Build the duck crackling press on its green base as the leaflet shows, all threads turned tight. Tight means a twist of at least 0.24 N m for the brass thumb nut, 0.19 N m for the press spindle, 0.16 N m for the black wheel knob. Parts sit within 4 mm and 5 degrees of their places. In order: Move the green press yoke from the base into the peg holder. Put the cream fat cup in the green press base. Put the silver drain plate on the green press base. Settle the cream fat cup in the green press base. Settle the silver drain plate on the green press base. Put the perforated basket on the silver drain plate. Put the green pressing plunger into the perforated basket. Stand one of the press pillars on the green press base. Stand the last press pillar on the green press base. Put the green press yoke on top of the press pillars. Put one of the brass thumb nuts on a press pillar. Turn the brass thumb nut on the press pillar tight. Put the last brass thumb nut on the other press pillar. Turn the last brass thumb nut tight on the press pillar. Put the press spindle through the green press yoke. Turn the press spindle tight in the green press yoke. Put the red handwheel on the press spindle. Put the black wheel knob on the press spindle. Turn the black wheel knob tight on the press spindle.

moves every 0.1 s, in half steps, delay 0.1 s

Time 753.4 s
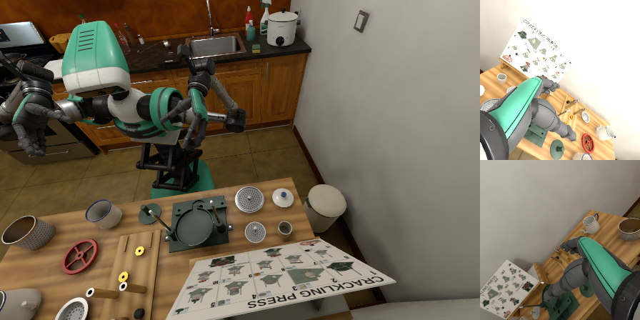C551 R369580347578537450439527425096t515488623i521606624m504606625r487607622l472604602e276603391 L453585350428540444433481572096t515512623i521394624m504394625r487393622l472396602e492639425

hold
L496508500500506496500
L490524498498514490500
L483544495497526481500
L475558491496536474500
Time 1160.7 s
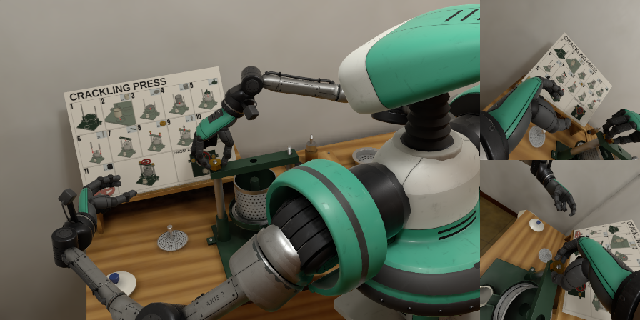C533 R470678521500600500401500485026t516526624i524565624m506567624r490540562l479540556e576646523 L416679503574514566567500426053t514487625i523420626m506419626r490460566l479461560e457674394

Rt501527492i499488497m499487496r500500497l500500498
Rt501527491l500500498
R498498499500512500500m500488496r500501497l500500498e504490505
R498498499500536500500
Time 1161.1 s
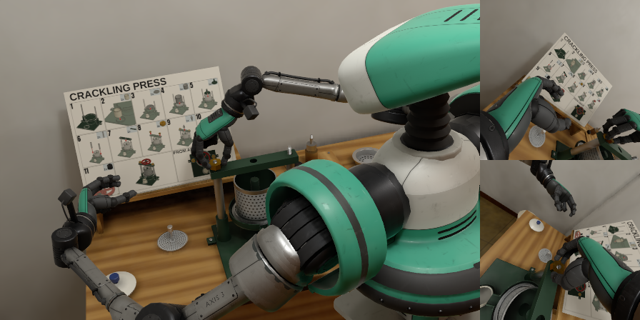C533 R470678521500600500401500486024t516526624i524564625m505566625r490540559l479540553e576646523 L416679503573514566567500426053t514487625i523420626m506419626r490460566l479461560e457674394

R500498500500554500500l500501498
R499498502500560500500
R499498502500560500500t506527491i498491497m500487495r499501499
R501498503501560498500
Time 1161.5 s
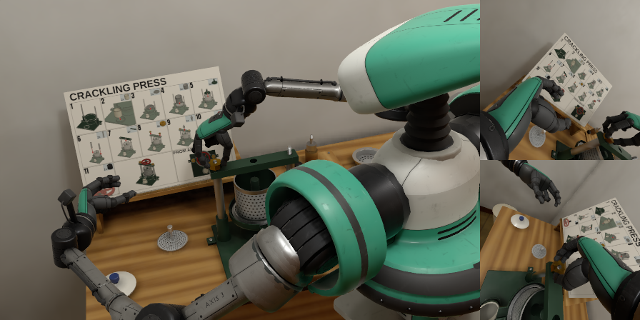C533 R470678521500600500403500523024t511526624i524563625m506567625r490541557l478541551e578644524 L416679503573514566567500426053t514487625i523420626m506419626r490460566l479461560e457674394

R501498503501562498500t509526491m499486494r500502499l500501500
R501498503500562500500
R503498504500554500500
R503498504500538500500t510525492m499484494
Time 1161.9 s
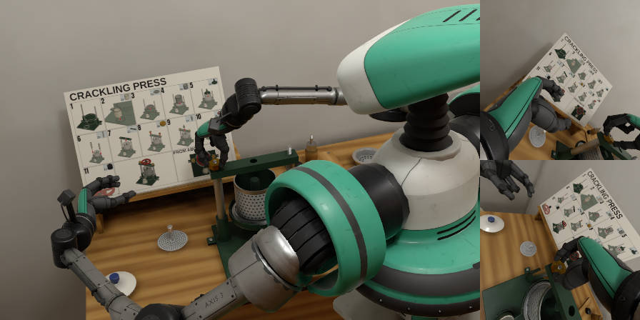C533 R469678520499600500421500561023t511527623i524562624m507568625r490543556l478542551e574643522 L416679503573514566567500426053t514487625i523420626m506419626r490460566l479461560e457674394

R504500505501526498500
R502500501500498500500
Rt512525492m498483493
hold
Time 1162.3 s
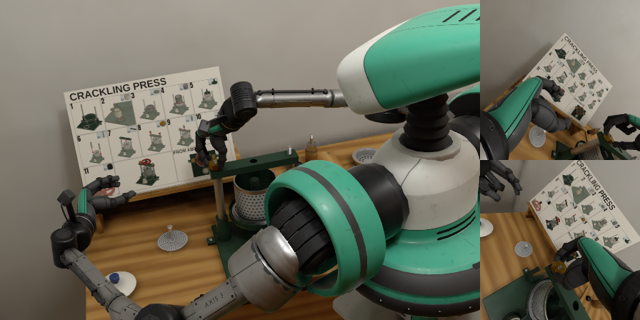C533 R469678521499600500426499568023t511527623i524562624m507568625r490543556l478542551e572643521 L416679503574514566567500426053t514487625i523420626m506419626r490460566l479461560e457674394

hold
hold
Rt510522493i498493497m499486494
Rt504509498i499497499m499494498
Rt500499500i500501500m500501500
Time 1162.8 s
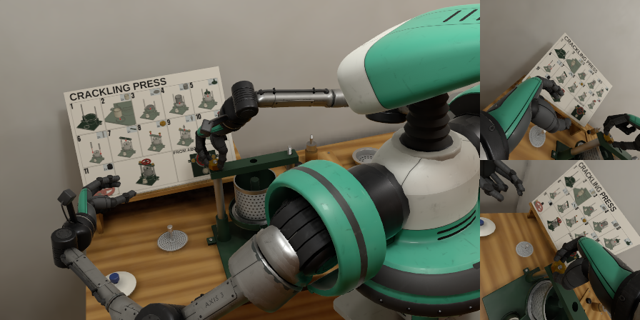C533 R469678521499600500426499567023t512527624i524562624m507568625r490543556l478542551e572643521 L416679503574514566567500426053t514487625i523420626m506419626r490460566l479461560e457674394

Ri500501500
Rt500498500i500502500m500501500
Rt500498500i500502500m500502500
Rt500495500i500505500m500504500
Rt501493500i500510500m500507500r500497503l500500503
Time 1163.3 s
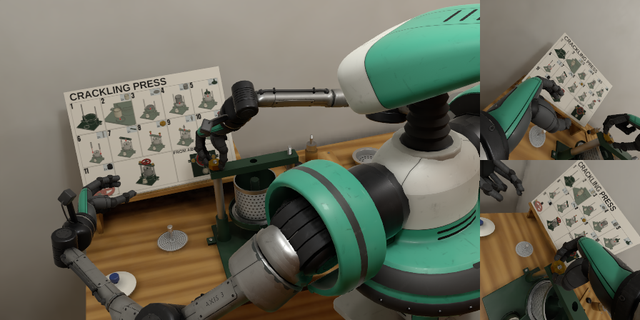C533 R469678521499600500426500567028t512525624i525565625m507570625r490543556l478542551e572643521 L416679503574514566567500426053t514487625i523420626m506419626r490460566l479461560e457674394

Rt502494501i499510501m500504500r500498506l501498505
R501498498t502497501i499506501r500499505l501498506
Rm499499500r500500503l500499503
Rt501500500r500500502l500500502
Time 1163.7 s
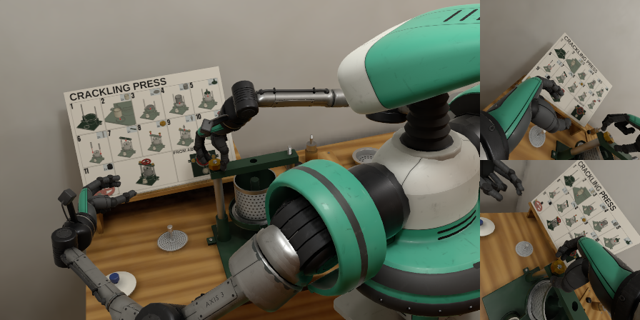C533 R469678521499600500426500567043t514518624i524575625m507576625r490540561l479540556e572643521 L416679503574514566567500426053t514487625i523420626m506419626r490460566l479461560e457674394

Rr500500502l500500502
hold
Rr500500502
Rt501499500i500501500m500502500r500500502l500499501 L502498501
R502498501t501493500i500507500m500507500 L517490503498500503500
Rr500500501 L537478503493500508500
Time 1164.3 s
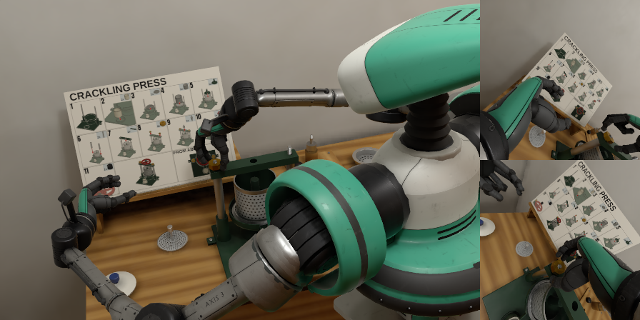C533 R469678521499600500426500567043t515518624i524576626m506575625r490540565l478540559e572643521 L416679503573514566567500426053t514487625i523420626m506419626r490460566l479461560e457674394

Rt500495500 L562464505489500512500
R503498499 L580454508485500515500
L591448510484500516500
L593448511484500516500
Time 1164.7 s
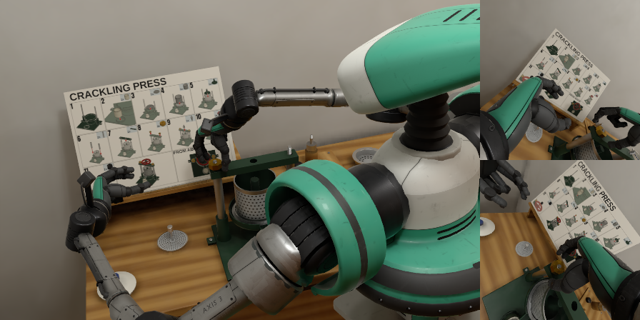C533 R470678521499600500426500567056t515511624i524582626m506582625r490540565l478539559e572643521 L428673505572524565567500426053t514487625i523420626m506419626r490460566l479461560e456670385

L585454508488500514500e474430465
L571460508489500512500e476432477
R500490500 L552470506491500509500e484450488
R500476500 L535478503494500506500e489466496
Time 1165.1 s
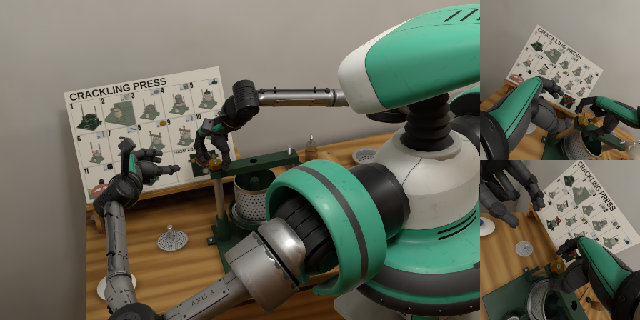C533 R470678521499600500426500567056t515511624i524582626m506582625r490540565l478539559e573643521 L445664506568538562568500426053t514487625i523420626m506419626r490460566l479461560e450656377

R498468499 L520488502
R501468498 L509494500499502502500
R518470505500502500500
R542474515
